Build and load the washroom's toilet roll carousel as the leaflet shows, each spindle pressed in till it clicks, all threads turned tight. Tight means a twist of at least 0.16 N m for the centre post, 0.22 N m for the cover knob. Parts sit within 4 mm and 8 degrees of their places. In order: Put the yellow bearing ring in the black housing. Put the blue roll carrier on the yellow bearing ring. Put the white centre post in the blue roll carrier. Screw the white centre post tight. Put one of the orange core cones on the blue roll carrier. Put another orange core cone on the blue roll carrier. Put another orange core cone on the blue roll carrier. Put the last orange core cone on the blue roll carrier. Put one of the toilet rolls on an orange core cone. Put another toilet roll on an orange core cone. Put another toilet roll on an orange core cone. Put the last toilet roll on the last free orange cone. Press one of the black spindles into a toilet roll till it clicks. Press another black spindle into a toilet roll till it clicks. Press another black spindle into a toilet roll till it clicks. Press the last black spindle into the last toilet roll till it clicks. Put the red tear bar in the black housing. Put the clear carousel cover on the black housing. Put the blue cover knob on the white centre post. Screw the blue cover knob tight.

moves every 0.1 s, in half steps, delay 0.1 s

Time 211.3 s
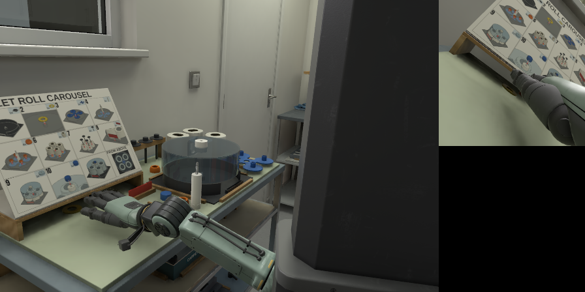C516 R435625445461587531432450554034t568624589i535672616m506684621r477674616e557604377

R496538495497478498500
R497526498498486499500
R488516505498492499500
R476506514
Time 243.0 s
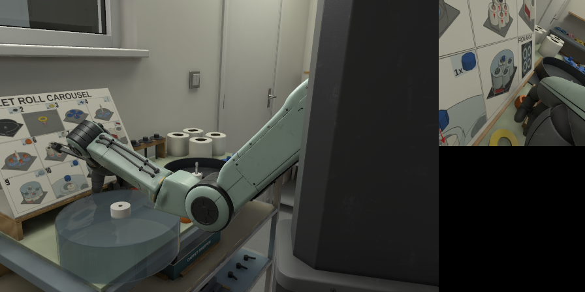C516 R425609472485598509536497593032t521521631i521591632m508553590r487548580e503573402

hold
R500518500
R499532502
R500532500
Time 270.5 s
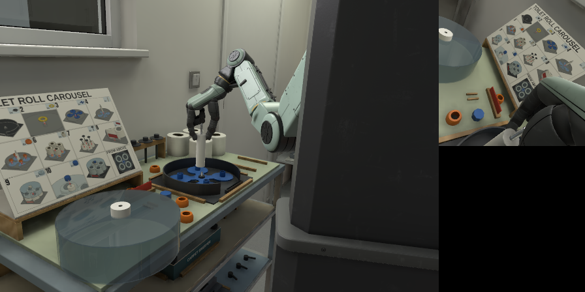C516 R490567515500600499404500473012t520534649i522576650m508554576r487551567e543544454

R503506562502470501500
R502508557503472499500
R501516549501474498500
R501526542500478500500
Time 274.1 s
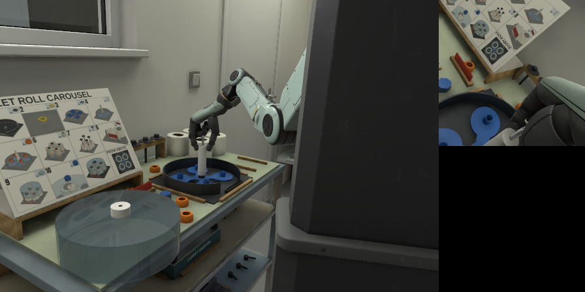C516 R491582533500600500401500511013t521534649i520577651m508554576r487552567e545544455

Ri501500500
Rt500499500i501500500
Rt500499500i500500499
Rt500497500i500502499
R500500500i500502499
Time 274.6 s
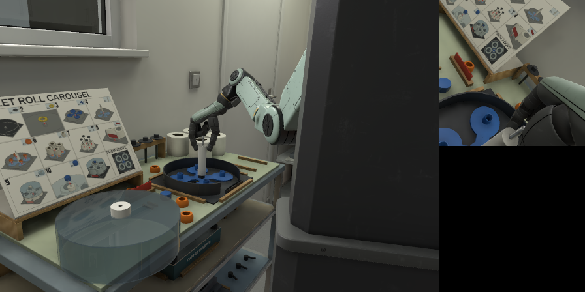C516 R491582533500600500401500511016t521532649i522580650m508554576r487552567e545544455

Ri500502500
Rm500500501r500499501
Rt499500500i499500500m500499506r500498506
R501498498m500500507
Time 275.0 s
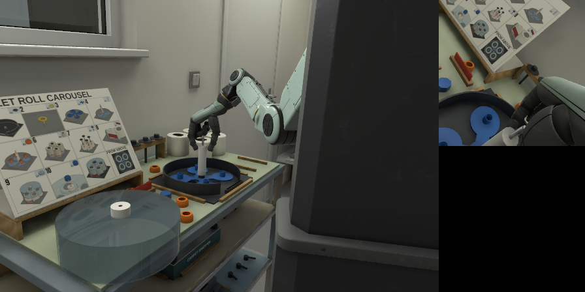C516 R491582533500600500401500511019t521530649i521582650m508554578r487551569e545544455

R503498495500494500500t499501500i499500500m500500507r500499507
R502500497500466500500i499500500m500499506r500499506
R501500498500436500500m500498505r500499505
R500502500500428500500m500499505
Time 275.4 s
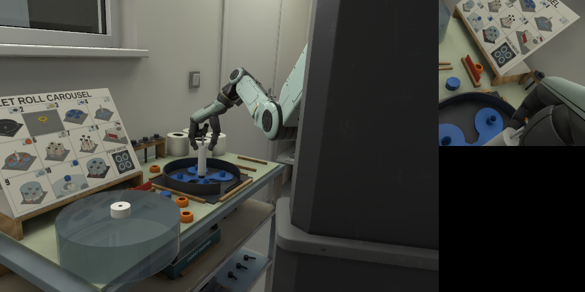C516 R491582533500600500401500485018t520531649i520582650m508552586r487549578e544538461

R498502499500434500500m499500505
R499498497500440500500
R501496498500448500500m500501502
R501498498501454498500m500501501
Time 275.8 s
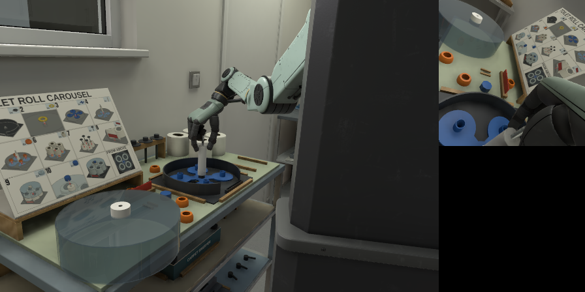C516 R491582533499600500419499442018t520531649i520582650m508552591r487549579e539523473

R500500500501458498500
R499498497500474500500m500501500
R501498498500492500500m500501499
hold
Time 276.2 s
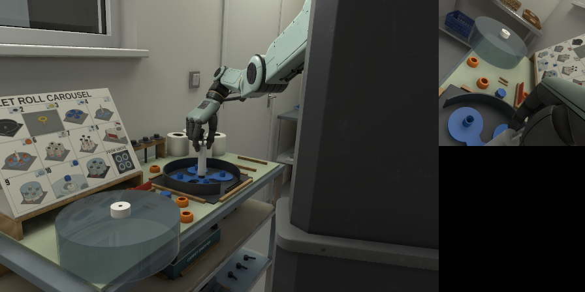C516 R491582533500600500432500426018t520531649i520582650m508553590r487549579e535514478

hold
Rt499502500i500499500r500500501
R500500500500504500500t499505500i500495500m500499500
R500500500502520501500t499505500
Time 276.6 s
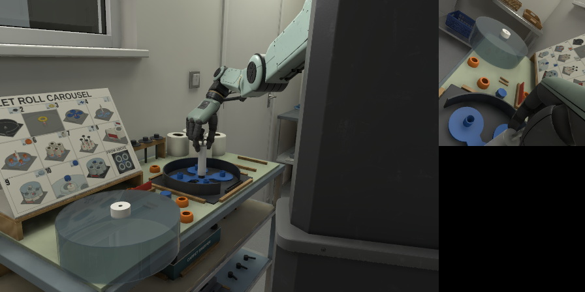C516 R491582533500600500431500427016t519533649i520581650m508553590r487549579e535514478

R503500499502538501500t500502500i500495500
R503500499500544500500t501504499i501496499
R501500498500546500500t502510497i502490497m500500497r500500497
R500500500502552501500t502517495i502483495m500499496r500500496
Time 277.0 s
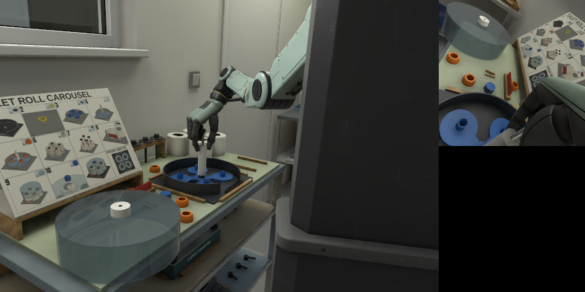C516 R491582533501600500412501452013t519534649i521579650m508553590r487549579e540528470

R502500501502562501500t502518495i502483495
R503500499501568503500i502483495m500500496r500500497
R503500499501572503500m500500496r500500497
R502500501502576501500r500500497
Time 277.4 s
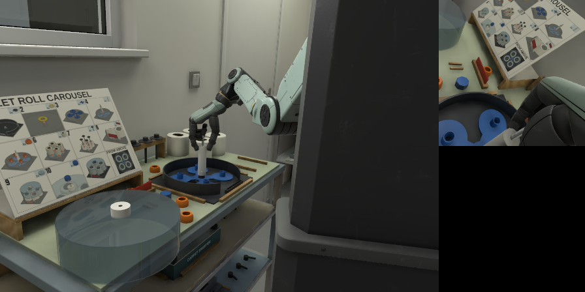C516 R491582533500600500400500501012t519535648i521578650m508553586r487549574e545542457

R500500500502578501500m500500496r500501497
R501498498502576501500m500500496r500501497
R500498500502574501500
R502500501503572499500m500500496r500501497
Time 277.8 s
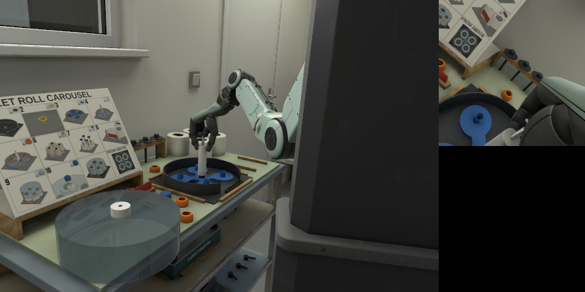C516 R491582533500600499414500551012t520535648i521578650m508553582r487550571e546550446

R500498500503570499500
R500498500503568499500m500500497r500501498
R500500500501568498500m500500497r500501498
R500500500500568500500
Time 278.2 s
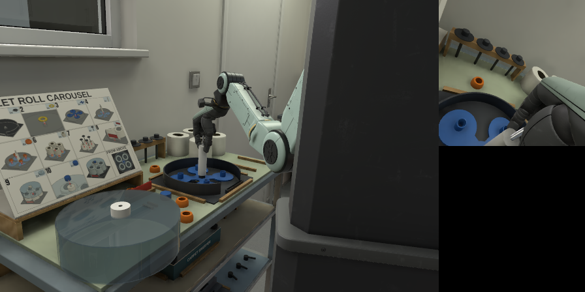C516 R491582533500600500458500591012t520535649i521578650m508553578r487551568e543555435

R500498500502568501500
R502498501501568498500
R502498501501570498500
R502498501501572498500
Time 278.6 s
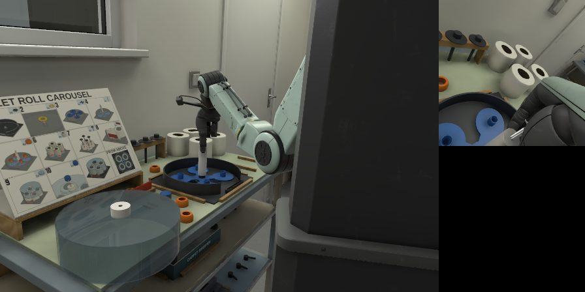C516 R491582533499600500503500600012t519535649i520578650m508553577r487551567e539555433

R502498501501574498500
R500498500501576498500
R500498500500578500500
R502498501500578500500
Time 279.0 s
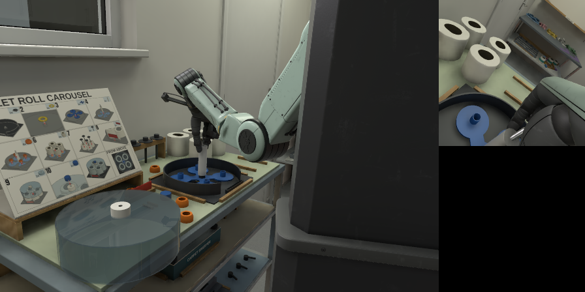C516 R491582533499600501564500577012t519535649i520578650m508553577r487551567e526547440

R503498499498578499500
R501498498498568499500
R501498498501538498500
hold
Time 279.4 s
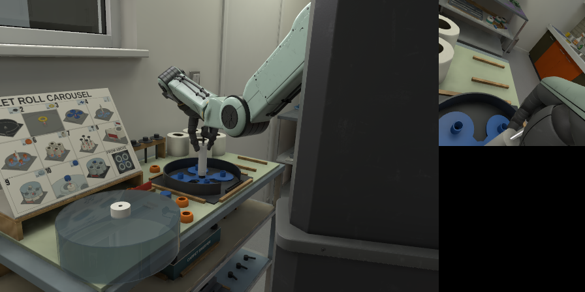C516 R491582533500600500591500541012t519535649i520578650m508553577r487551567e519537449

Rt502514496i502487496m500501499
hold
R501498498500500500500t501515496i502486496
hold
hold
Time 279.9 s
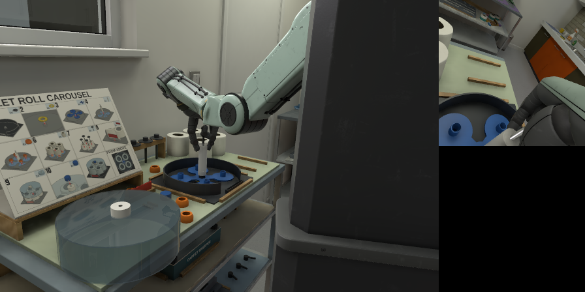C516 R491582533500600501592499539013t520535649i521579650m508554576r487551567e518536449

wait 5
Rt501513497i502488497
Rt501505499i501495499
Rt500499500i499500500
R502498501500498500500i500501500
Rt500499500i500501500
hold
Rt500499500i500501500
hold
hold
hold
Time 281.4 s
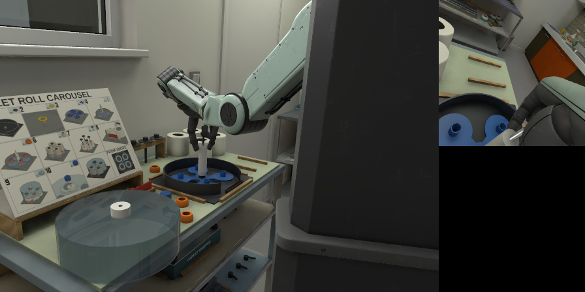C516 R491582533500600501592499540017t520531649i521581650m508554576r487551567e518536449

hold
R501500498497500501500
R501500498497498501500
R500500500500474500500t500499500m500499503r500499502
R500500500500442500500
R501500498500428500500m500499506r500498506
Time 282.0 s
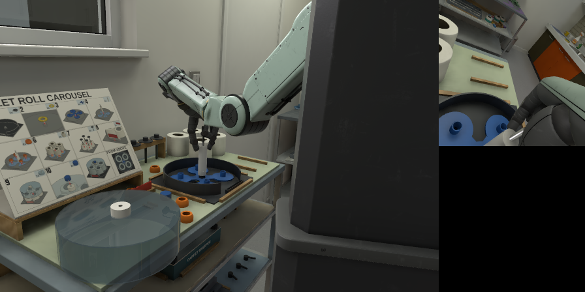C516 R491582533500600500585500553017t520531649i521581650m508554577r487551568e521541445

R501500498502424501500m500499506r500499506
R500500500502422501500m500499506r500499506
R502502501500422500500
R500502500500424500500m500500504
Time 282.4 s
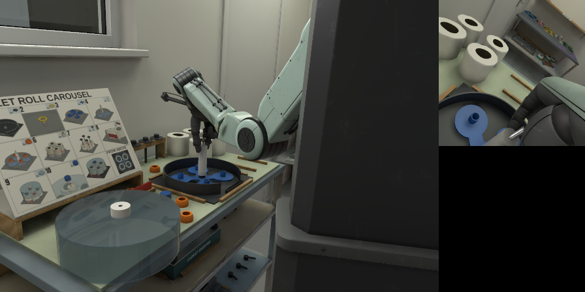C516 R491582533500600500541500591017t520531649i521581650m508552584r487549575e532551436

R500502500499428502500m500501503
R500500500499430502500
R500500500500432500500
R500500500500432500500i499500500
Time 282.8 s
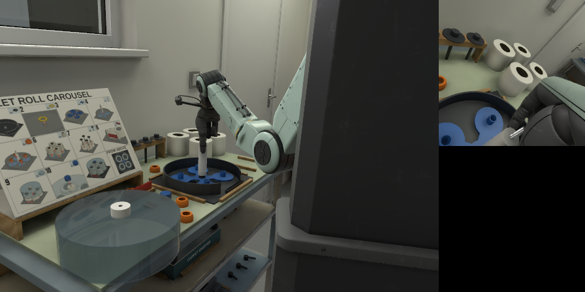C516 R491582532500600500486500599017t520531649i521581650m508552587r487549576e540555434

R500502500499432502500
R499502502499432502500m500501500
R500500500500432500500
R500500500500430500500m500500499
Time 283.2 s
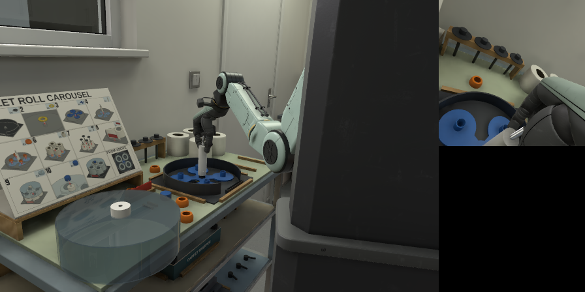C516 R491582533500600500438500578018t520531649i520582650m508553586r487549576e545554438

R498500499499430502500
R498500499499428502500
R500500500500424500500
R500498500500424500500
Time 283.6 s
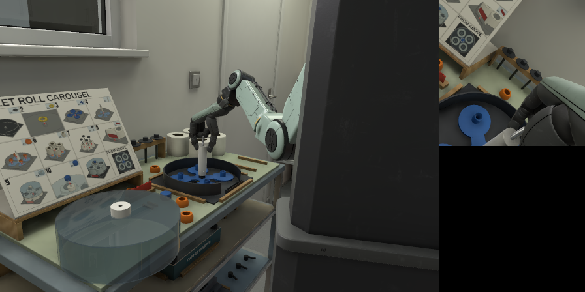C516 R491582533500600500406500534017t520531649i520581650m508553586r487549576e546547450

R498498499500424500500
R498500499500428500500
R501500498498432499500
R501498498500436500500
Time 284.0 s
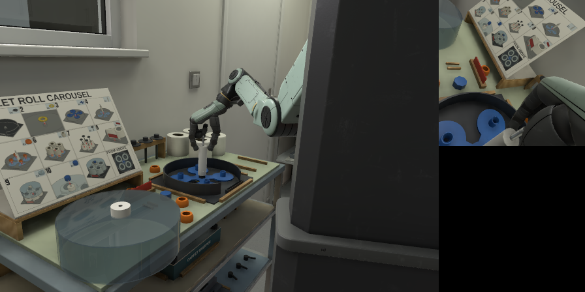C516 R491582533500600500403500477017t520531649i520581650m508553585r487549576e543534465

R498498499500446500500m499500499
R499498497501454498500
R501498498501458498500
R502500501500458500500
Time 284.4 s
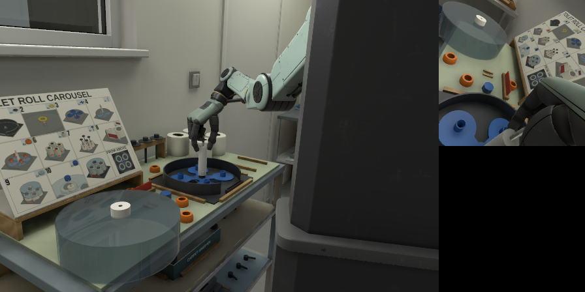C516 R491582533500600500420500440017t520531649i520581650m507553585r487549576e537521474

R500498500500468500500
hold
Rm501500501
hold
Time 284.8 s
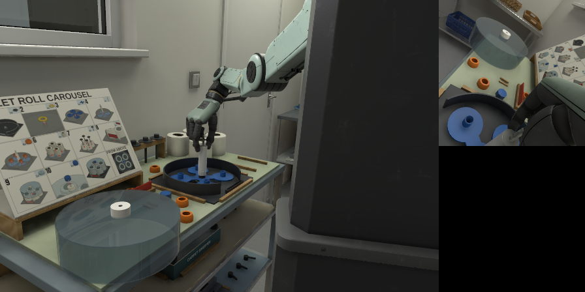C516 R491582533500600500432500426017t520531649i520581650m507553585r487549576e535513478

Rt500501500i500499500m500500505r500499503
Rt500504500i501495500r500499504
R503502499t500505500i501494500
R503502499502514501500t500501500i501494500
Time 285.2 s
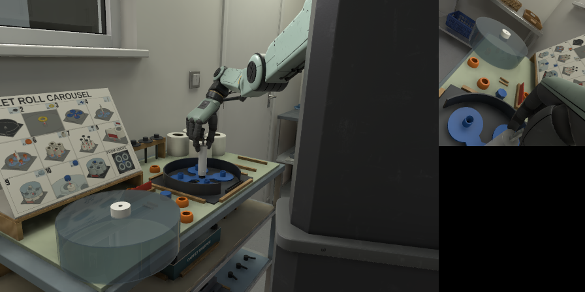C516 R491582533500600500432500426015t520532649i521579650m508552589r487548579e535514478

R500502500500532500500t500504499i500496499
R501502498500542500500t501511497i501489497m500500497r500501497
R502500501502546501500t502518495i502484495m500500496r500500496
R500500500500548500500t503518495i503482494
